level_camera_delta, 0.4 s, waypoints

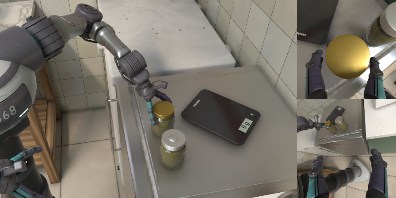R -195 484 316, 56 67 48, 29 38 -88, 83, tips 0 -50 96, 8 49 97, -8 49 97. L 40 656 652, 49 84 -25, -45 0 -89, 83, tips 0 50 96, 8 -49 97, -8 -49 97. Camera 738, 0 68 73, 100 0 0

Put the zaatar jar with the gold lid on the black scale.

R500500500 L500511500500501500500t500496500i500503500m500504500
